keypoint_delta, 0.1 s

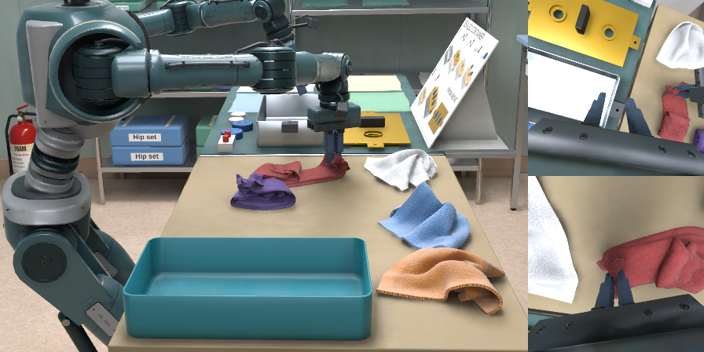R 144 540 1736, 0 100 0, -94 0 -35, 8. L 80 420 1938, 35 94 0, 2 -1 -100, 36. Base. Camera 576, -1 32 95, 100 3 0

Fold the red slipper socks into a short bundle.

R491485498494500496502500501 L500500500 B500500500
